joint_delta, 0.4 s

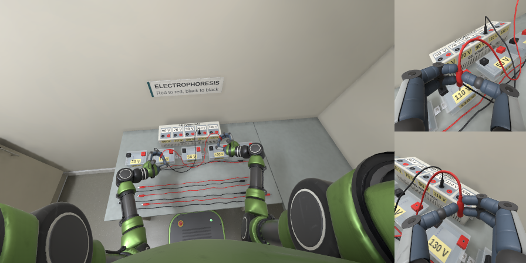R joints 20 -7 95 63 -87 -5, 551 -186 1003, 86 40 -31, 50 -80 34, 6, tips 0 -12 128, 12 12 131, -12 11 131. L joints 21 -16 99 63 -87 -10, 481 162 979, 84 -44 -31, -53 -78 -34, 6, tips 0 11 126, 12 -12 131, -12 -12 130. Torso joints 782. Base. Camera 102 -7 1775, 55 -5 -84, -9 -100 0

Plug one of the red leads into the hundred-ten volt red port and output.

R376564344739702412494t500504498i500498499m500496498 L413551352731647401494t500498499i500503498m500503499 B500500500
